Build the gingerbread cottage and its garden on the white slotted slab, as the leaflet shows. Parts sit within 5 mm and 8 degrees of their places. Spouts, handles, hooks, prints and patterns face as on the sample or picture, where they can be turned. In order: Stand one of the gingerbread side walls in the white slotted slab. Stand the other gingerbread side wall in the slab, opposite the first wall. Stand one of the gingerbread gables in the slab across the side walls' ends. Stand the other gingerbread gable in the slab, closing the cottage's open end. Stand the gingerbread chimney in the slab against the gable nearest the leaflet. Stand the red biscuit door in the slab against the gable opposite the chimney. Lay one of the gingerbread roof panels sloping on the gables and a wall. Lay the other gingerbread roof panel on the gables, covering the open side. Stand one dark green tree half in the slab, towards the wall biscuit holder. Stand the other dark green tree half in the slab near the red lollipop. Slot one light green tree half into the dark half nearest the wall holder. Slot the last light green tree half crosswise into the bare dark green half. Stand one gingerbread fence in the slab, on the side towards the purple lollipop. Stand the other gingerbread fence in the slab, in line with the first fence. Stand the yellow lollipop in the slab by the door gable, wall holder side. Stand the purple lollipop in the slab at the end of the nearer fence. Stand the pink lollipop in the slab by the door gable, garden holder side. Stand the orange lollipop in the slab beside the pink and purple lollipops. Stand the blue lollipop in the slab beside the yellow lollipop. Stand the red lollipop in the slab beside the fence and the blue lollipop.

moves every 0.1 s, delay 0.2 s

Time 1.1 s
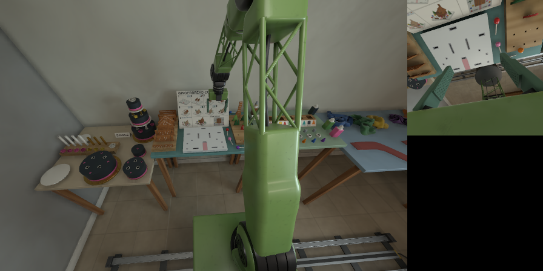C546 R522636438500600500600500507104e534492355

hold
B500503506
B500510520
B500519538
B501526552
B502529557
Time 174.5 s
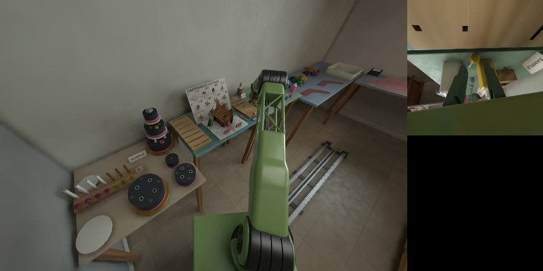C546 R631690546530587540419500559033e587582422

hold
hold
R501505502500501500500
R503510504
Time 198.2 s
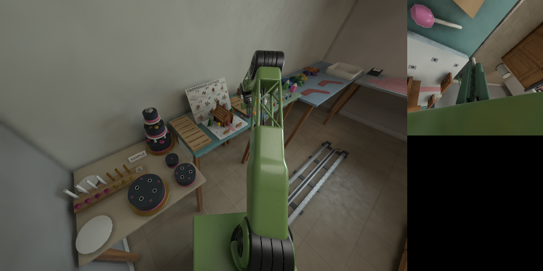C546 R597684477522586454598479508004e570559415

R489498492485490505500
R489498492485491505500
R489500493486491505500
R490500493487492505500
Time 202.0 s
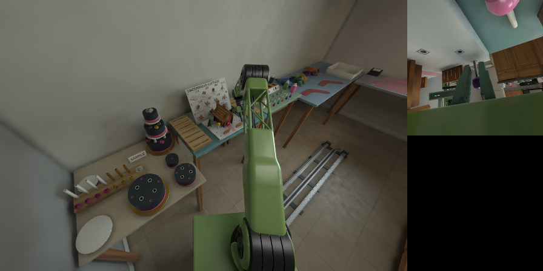C546 R586689475522573436593503536016e563575423

R508495517503488501500
R514497519504484501500
R516498519504482502500
R515498519505482502500
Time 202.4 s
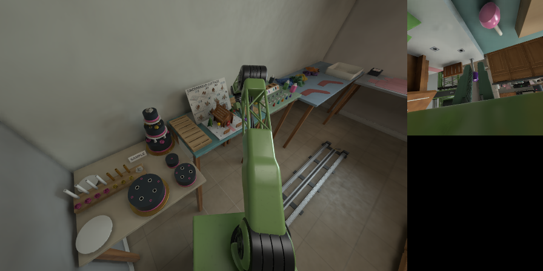C546 R588686483529576442588503548013e561575424

R514499517505482502500
R513500515505482502500
R509504510504486501500
R506507506503490501500
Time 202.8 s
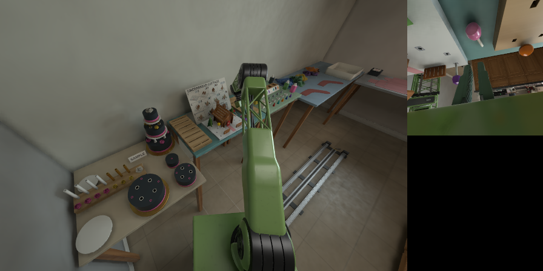C546 R595685491540580456572502569013e561571422

R503511503
R501512501
R500509500
R500503500
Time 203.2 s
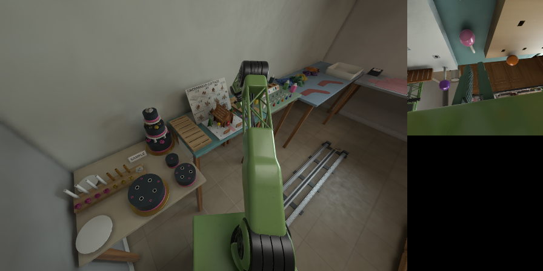C546 R597689493544582464563500578013e561571422

hold
hold
R500506500500499500500
R500511501
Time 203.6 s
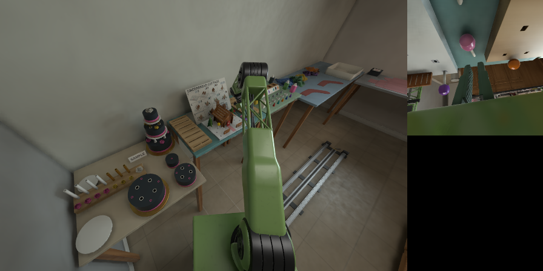C546 R597690493544582464563500578013e561571422

R500516501
R500517500
R500514500
R500509500
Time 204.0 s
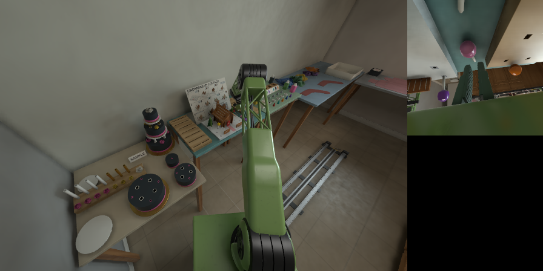C546 R597695493544582464562500578013e561575424

R500504500
hold
R500501500500500500487
hold
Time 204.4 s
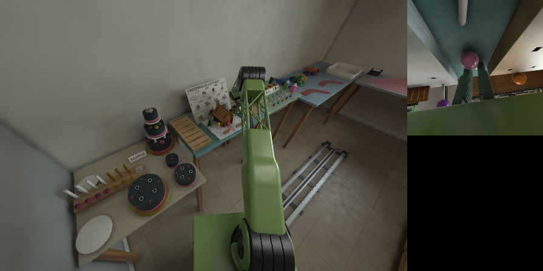C546 R597699493545582464562500578013e561577424

hold
hold
hold
hold
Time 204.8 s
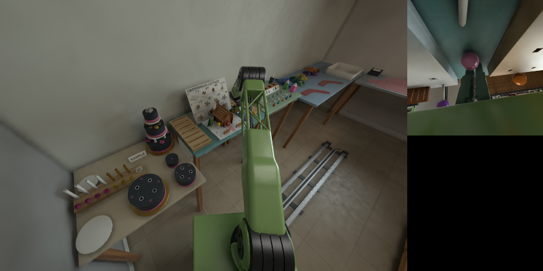C546 R597699493545582464562500578005e561577424

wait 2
R500494500
R500488500
R499486500500498503500
R498489500500496506500
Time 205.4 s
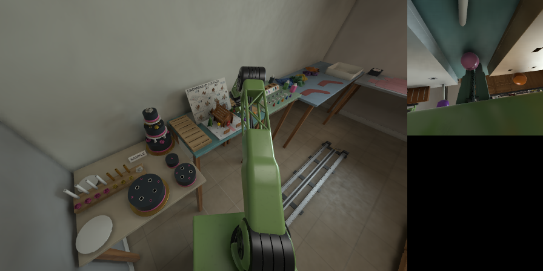C546 R597697493545582464562500578005e561575424

R497490500500493510500
R495491500500491513500
R494492500500490515500
R493492500500490516500
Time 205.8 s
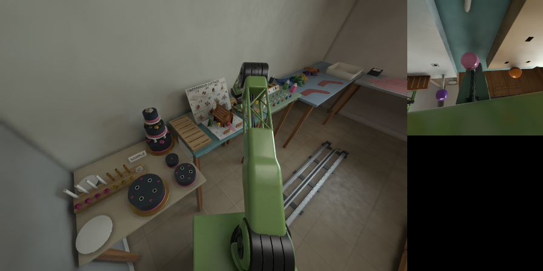C546 R596693493540586467557505582005e562570422

R492492499500489516500
R491492499500489515500
R489492498500489515500
R488494498501488515500
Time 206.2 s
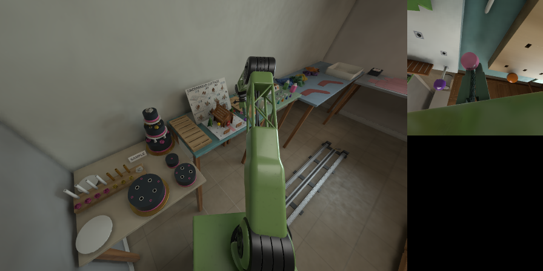C546 R593690493524593472541517590005e566563418

R487494497501488515500
R486495495500488515500
R486498495500488514500
R485498496500488514500
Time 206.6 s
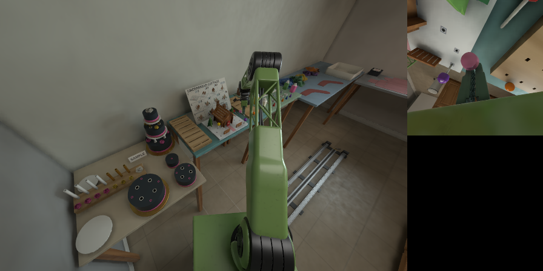C546 R587686492506597476517523596004e570557415

R485497495500488515500
R485497494500488515500
R486496494500489515500
R486495495500489514500
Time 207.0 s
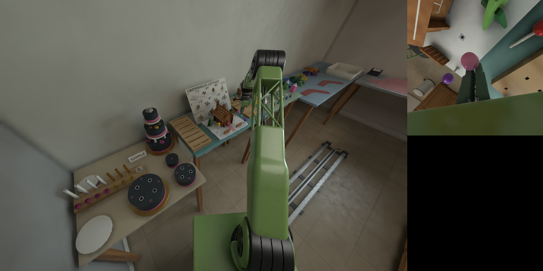C546 R581685490490596475494524597004e572556413

R486495494500489515500
R486495494500488515500
R487497494500489515500
R487498494499489516500
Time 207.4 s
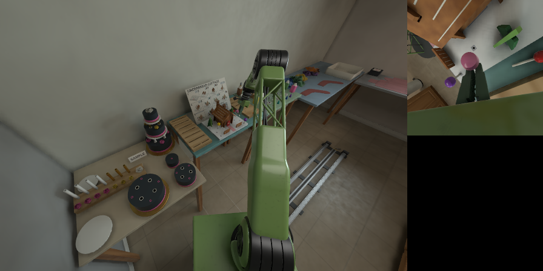C546 R575683488476593473476521595004e574556413

R487499494499489516500
R488501495500490516500
R490502495500491516500
R492505496500491515500
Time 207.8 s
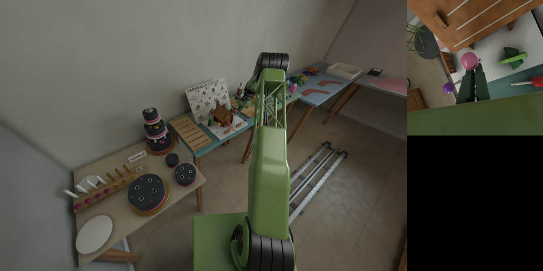C546 R569682485459584466454512588004e578561415

R494508497500493512500
R497510498500495509500
R500511499500498505500
R500513500
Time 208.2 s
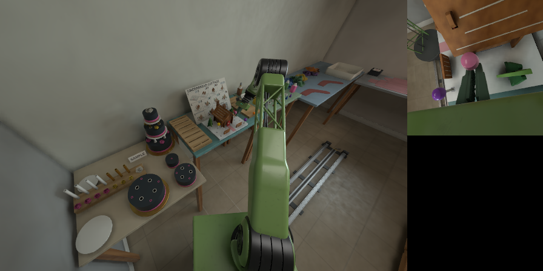C546 R566685483447575461442502582004e581569418

R499508500
hold
hold
hold
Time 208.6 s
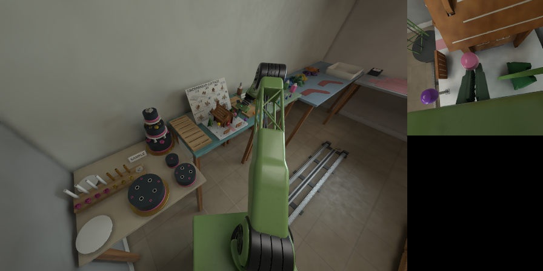C546 R566689483445574460441500581004e581571419

R501502500
R501504500
R501506500
R500508500
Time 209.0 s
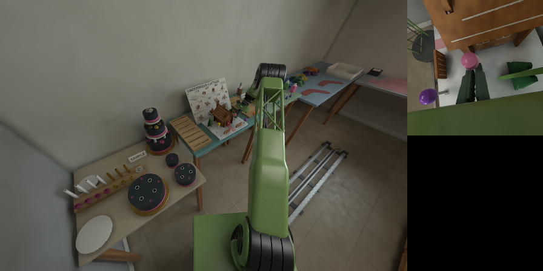C546 R566690483445574460441500581004e581572419

R500509501501499499500
R500508501502499498500
R500504500503500496500
R501501500504500494500
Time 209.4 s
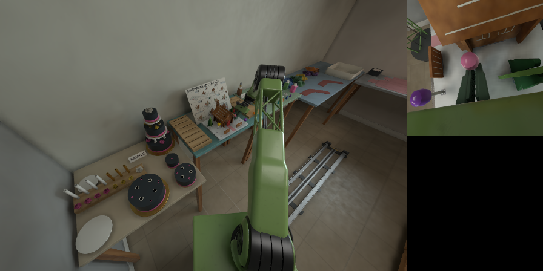C546 R566693483446574460441500581005e581574420

R500501500503500496500
R500501500
hold
hold
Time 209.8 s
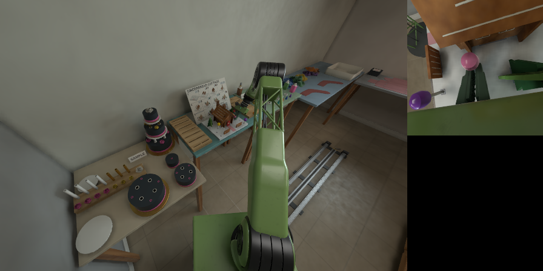C546 R566694483450579464441500581004e580570419

R500501500500500500510
hold
hold
hold
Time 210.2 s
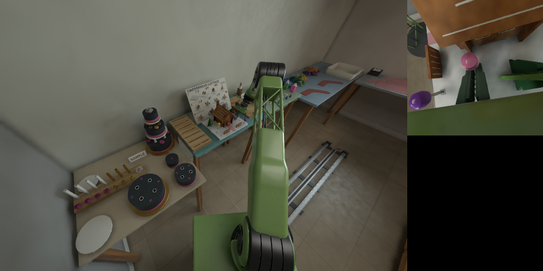C546 R566694483450579464441500581014e580570419

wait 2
R503496502
R507492505
R514485510
R519479514500501499497
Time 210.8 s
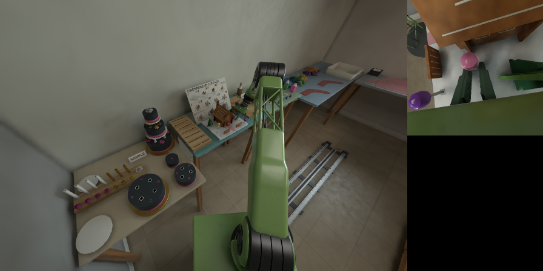C546 R567693484450579464441500581016e580570419

R524476516500503497500
R527477517501506494500
R531483516502510490500
R534489514502512488500
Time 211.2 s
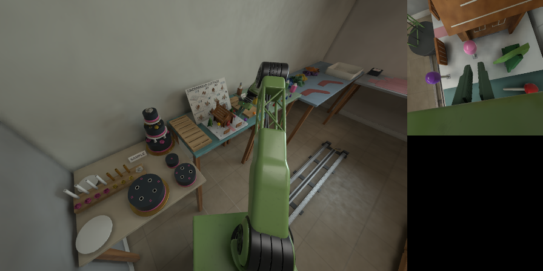C546 R574685489451580465442501582013e583570418

R534497511502513487500
R532502509502513487500
R530502507502514486500
R529502506502514486500
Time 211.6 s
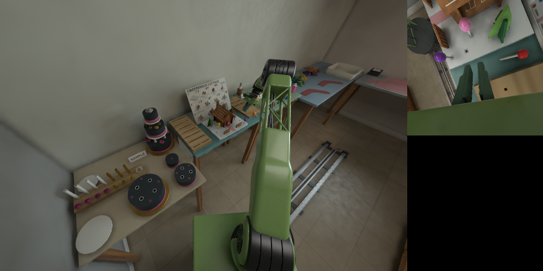C546 R588680495460588474458507590013e588566415

R526502505502513486500
R525501505502513487500
R524500505502513487500
R524500505502513486500
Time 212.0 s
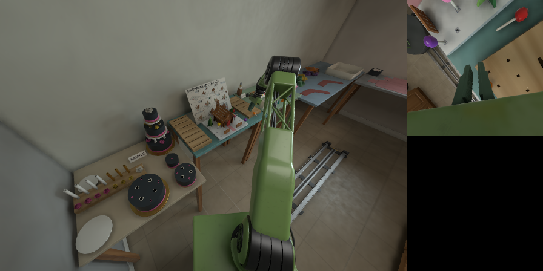C546 R602681498476596485481511598013e590561412

R522499504502513486500
R521498504502513486500
R521499504502514486500
R520501504502514486500
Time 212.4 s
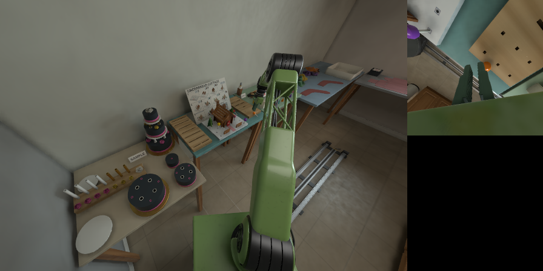C546 R611681500491599490501510599013e590559411

R520503503502513487500
R519505502502512487500
R514510501501510489500
R509514501501507492500
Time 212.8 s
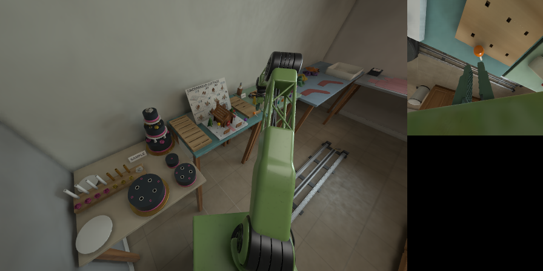C546 R621681502511599493525504597013e588558411

R505516500
R502514500500501499500
R500508500
hold
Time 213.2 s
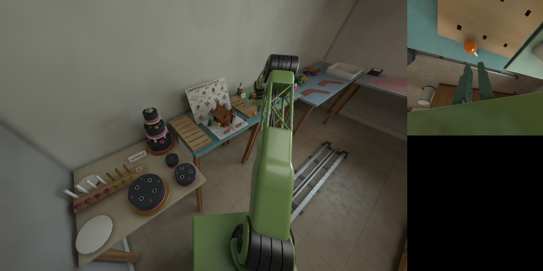C546 R625687502520598493533500594013e587562413

hold
hold
R500501500
hold
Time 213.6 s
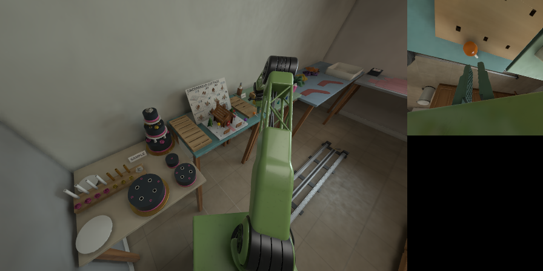C546 R625688502520598493533500594013e587562414

R500499500
R500497500
R500495500500501499500
R500495499499503499500
R499497498498507498500
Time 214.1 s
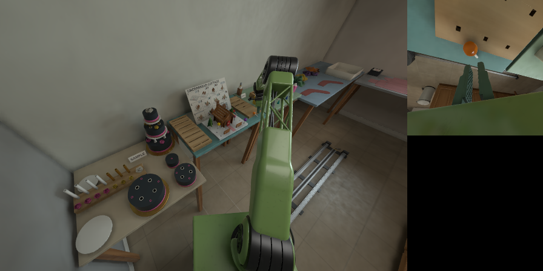C546 R625688502520598493533500594013e587562413

R499498496497510496500
R497499495497513494500
R497500495496514494500
R497501494496515494500
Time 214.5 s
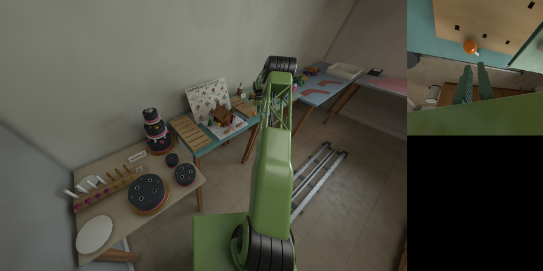C546 R624686501523596487544501590013e585563415

R498502493496515494500
R497501493496515494500
R497502493495514494500
R498503495496512495500
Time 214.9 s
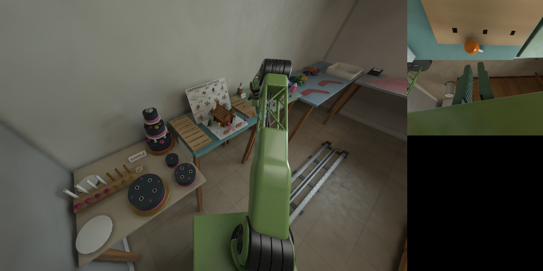C546 R623686498528593476563501577013e583568418

R499503497497510496500
R499504498498507497500
R499507499
R500505499
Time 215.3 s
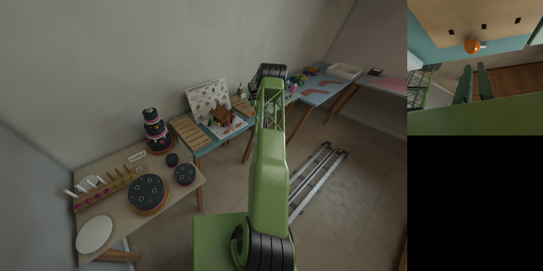C546 R622688496529590467576500565013e582574420

hold
R500501500
hold
hold
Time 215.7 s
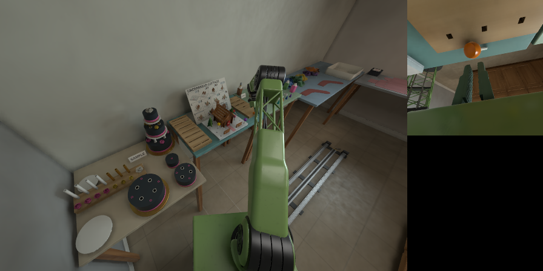C546 R622690496529589466576500565013e582574420

R500498500
R500495500
R500495501502499500500
R500498502505498500500
R500500503509496499500
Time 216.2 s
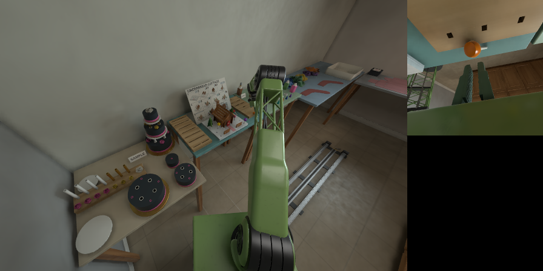C546 R622688496529589466576499565013e582573420

R501500503513493498500
R500499504515492499500
R500499504516492499500
R499500504516492499500
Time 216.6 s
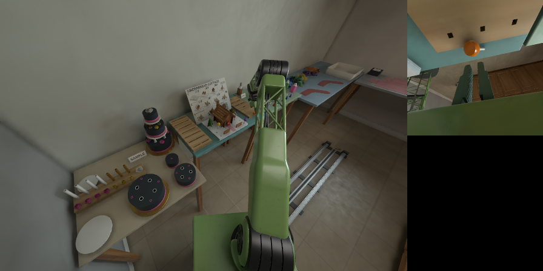C546 R622688497533593482571488569013e581562415

R499499504517492500500
R499498504517492500500
R499498504516492500500
R498498503515492501500
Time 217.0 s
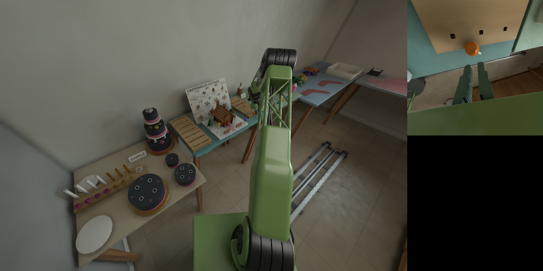C546 R622688499534594506563472572013e581553410

R499498502513493501500
R499500502509495501500
R499502503506497501500
R502505503
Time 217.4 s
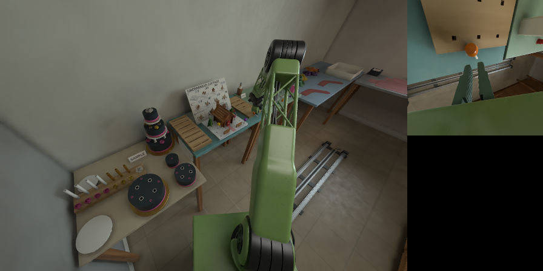C546 R621687500532589532555456571013e583545405

R503508503
R502506503
hold
hold
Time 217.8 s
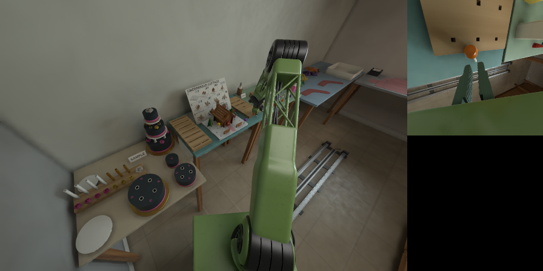C546 R622689501530588535554453570013e584546405

hold
R501506502
R503511504
R505515505
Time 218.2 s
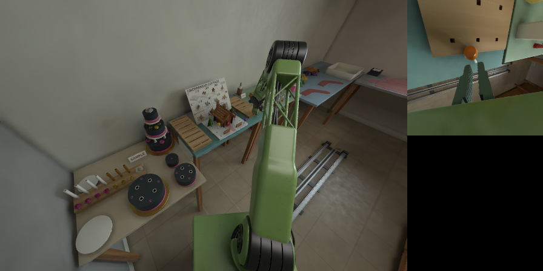C546 R622690502530588535554453570013e584547406

R505515506
R504511505
R503509503
R502504501
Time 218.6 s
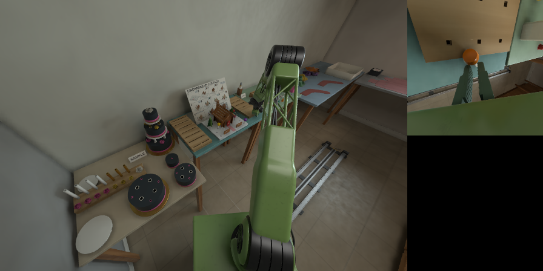C546 R624696504530589535554454570013e586553409

hold
hold
R500499500500500500487
hold
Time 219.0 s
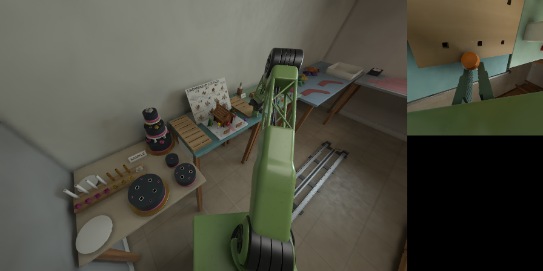C546 R625698504530589535554454570013e586554409

hold
hold
hold
hold
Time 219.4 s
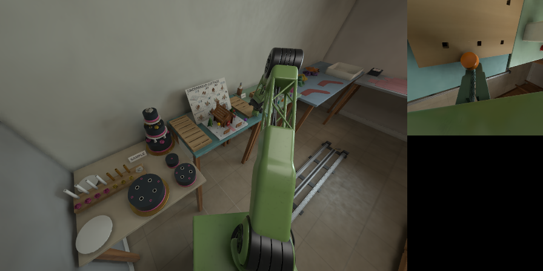C546 R625697504530589535554454570005e586554409

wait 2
R500495500
R499488500500499499500
R497482499498497499500
R494481497495495499500
R488482494492492499500
